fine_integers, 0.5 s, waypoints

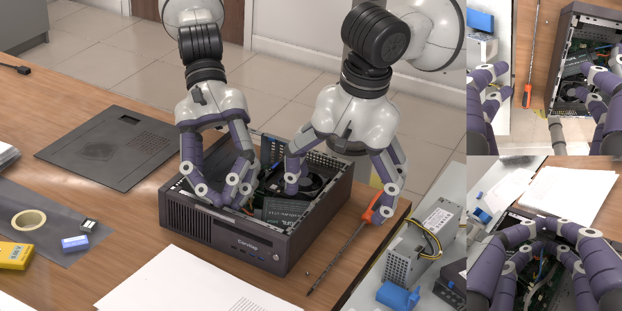R 1033 247 97, 51 61 -61, 57 -77 -29, 0, tips 29 -9 235, 29 10 236, -29 13 236, -29 -13 237. L 912 428 128, -3 -10 -99, 24 -97 9, 146, tips 30 86 235, 29 -86 234, -29 -86 235, -29 86 234. Camera 1924 924 930, -67 -50 -55, -61 79 2
103304,24707,9713,-23525,-5977,-9734,0,2947,-913,23531,2948,1009,23587,-2948,1310,23637,-2948,-1299,23677,91237,42827,12775,30246,3613,-657,14577,2983,8586,23469,2948,-8551,23435,-2948,-8562,23471,-2948,8563,23438

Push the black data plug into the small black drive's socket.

103291,24714,9949,-23521,-5977,-9736,0,2947,834,22749,2948,-1582,22290,-2948,-1458,22352,-2948,1598,22281,91242,42814,12777,30247,3611,-657,14591,2978,8606,23466,2948,-8561,23467,-2948,-8595,23469,-2948,8585,23470
